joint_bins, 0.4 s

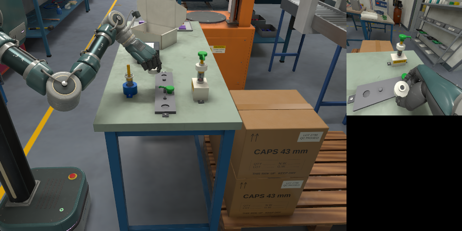R joints 55 20 -56 105 18 -101 101, 598 6 99, 24 31 -92, 78 -62 0, 25, tips 15 18 125, 15 72 126, 6 44 65, -10 41 58, -21 41 53. Torso joints 675. Base. Camera 619 -1002 554, 5 83 -56, 100 -5 2

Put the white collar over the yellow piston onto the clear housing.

150 143 119 179 159 83 162 26 129 134 126 129 122 126 128 129 128 128 129 127 128 129 127 128 128 128 128
